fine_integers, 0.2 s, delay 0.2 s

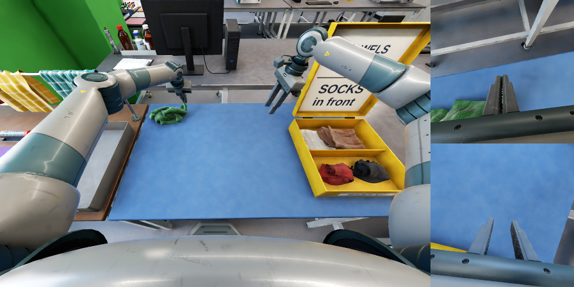R 635 -246 221, -1 20 -98, 99 14 2, 38. L 886 194 67, 39 0 -92, -3 -100 -1, 3. Base. Head 0 54. Camera 130 -1 653, 58 0 -82, 0 -100 0
63516,-24552,22061,-19626,-22678,-2218,3790,88579,19363,6697,-30727,491,-6236,329,0,0,0,1,9487

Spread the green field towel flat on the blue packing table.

63060,-23999,22648,-18921,-21219,-4333,3789,86891,19032,11996,-30937,-183,-5874,275,4,-5,2,10,9485
